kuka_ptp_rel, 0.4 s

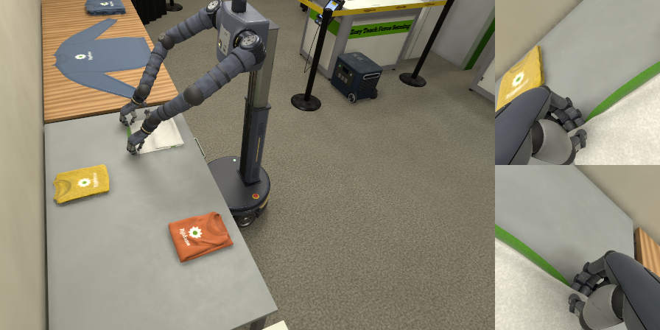R joints 58 21 -104 58 27 -37 81, 624 -145 815, 0 0 -100, 100 -1 0, 2, tips 17 45 119, 21 61 124, 4 62 124, -12 63 122, -28 64 109. L joints 64 12 -118 54 32 -35 92, 628 93 815, 1 0 -100, -100 1 -1, 3, tips 17 -44 120, 21 -61 124, 4 -63 123, -12 -63 122, -27 -65 110. Torso joints 866. Base. Camera 719 1495 2026, -34 -63 -69, -91 40 8

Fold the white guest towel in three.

R: PTP_REL {A1 -0.24, A2 0.73, A3 0.24, A4 1.33, A5 -0.83, A6 -0.26, A7 0.68}
R: GRIP(0.0)
R: SET_thumb({thumb_x 0.1, thumb_y 4.7, thumb_z -1.8})
R: SET_index({index_x -0.6, index_y -3.4, index_z -1.4})
R: SET_middle({middle_x 0.3, middle_y -3.7, middle_z -0.6})
R: SET_ring({ring_x 0.0, ring_y -2.6, ring_z 0.1})
R: SET_little({little_x 0.2, little_y -3.4, little_z 0.0})
L: PTP_REL {A1 -0.20, A2 0.47, A3 0.23, A4 1.23, A5 -1.20, A6 -0.72, A7 0.94}
L: GRIP(0.0)
L: SET_thumb({thumb_x 0.7, thumb_y -6.1, thumb_z -2.9})
L: SET_index({index_x -0.1, index_y 4.6, index_z -2.1})
L: SET_middle({middle_x 0.8, middle_y 4.1, middle_z -0.4})
L: SET_ring({ring_x 0.0, ring_y 2.2, ring_z 0.0})
L: SET_little({little_x -0.2, little_y 4.0, little_z 0.0})
